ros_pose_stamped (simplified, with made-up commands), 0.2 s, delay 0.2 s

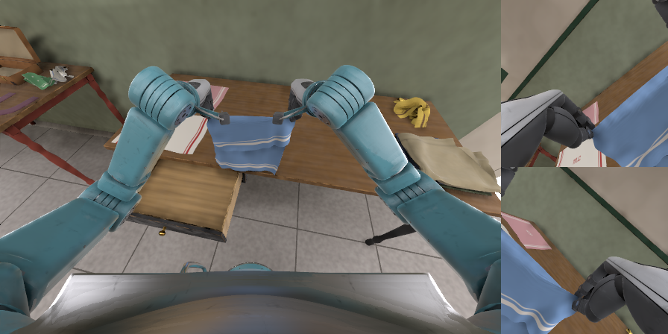R 519 -118 1102, 33 0 -94, 94 0 33, 0, tips 15 31 124, 21 45 124, 4 43 124. L 519 117 1102, 34 0 -94, -94 -1 -34, 0, tips 13 -41 123, 22 -47 125, 5 -43 123. Base. Head 0 55. Camera 125 1 1400, 57 0 -82, 0 -100 0
right_pose: {position: {x: 0.5185, y: -0.1183, z: 1.1024}, orientation: {x: 0.696, y: 0.698, z: 0.119, w: 0.120}}
right_gripper: {position: 0.0000}
right_thumb: {thumb_x: 0.0155, thumb_y: 0.0311, thumb_z: 0.1236}
right_index: {index_x: 0.0209, index_y: 0.0449, index_z: 0.1238}
right_middle: {middle_x: 0.0039, middle_y: 0.0434, middle_z: 0.1239}
left_pose: {position: {x: 0.5185, y: 0.1169, z: 1.1020}, orientation: {x: -0.699, y: 0.695, z: -0.121, w: 0.121}}
left_gripper: {position: 0.0000}
left_thumb: {thumb_x: 0.0135, thumb_y: -0.0412, thumb_z: 0.1231}
left_index: {index_x: 0.0219, index_y: -0.0470, index_z: 0.1246}
left_middle: {middle_x: 0.0048, middle_y: -0.0430, middle_z: 0.1226}
base: {forward: 0.0000, left: 0.0000, turn_left: 0.000}
head: {pan: -0.001, tilt: 0.960}

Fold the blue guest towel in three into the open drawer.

right_pose: {position: {x: 0.5180, y: -0.1191, z: 1.1026}, orientation: {x: 0.695, y: 0.698, z: 0.119, w: 0.120}}
right_thumb: {thumb_x: 0.0199, thumb_y: 0.0659, thumb_z: 0.1074}
right_index: {index_x: 0.0178, index_y: 0.0225, index_z: 0.1108}
right_middle: {middle_x: 0.0058, middle_y: 0.0341, middle_z: 0.1177}
left_pose: {position: {x: 0.5182, y: 0.1169, z: 1.1024}, orientation: {x: -0.698, y: 0.695, z: -0.121, w: 0.122}}
left_thumb: {thumb_x: 0.0193, thumb_y: -0.0740, thumb_z: 0.1047}
left_index: {index_x: 0.0170, index_y: -0.0227, index_z: 0.1105}
left_middle: {middle_x: 0.0051, middle_y: -0.0351, middle_z: 0.1176}
base: {forward: -0.0238, left: 0.1256, turn_left: -0.063}
